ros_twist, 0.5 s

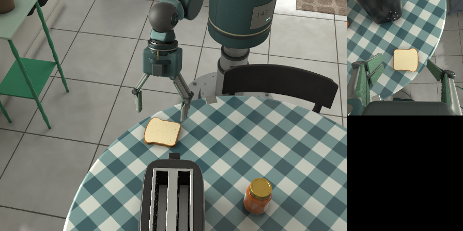R 378 -661 101, 31 -26 -91, -74 -67 -6, 138. Camera 1060 -1045 1081, -52 33 -79, 55 83 -2

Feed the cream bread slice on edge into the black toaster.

twist: {linear: {x: 0.030, y: -0.033, z: -0.100}, angular: {x: 0.00, y: 0.00, z: 0.00}}
gripper: {position: 0.138}
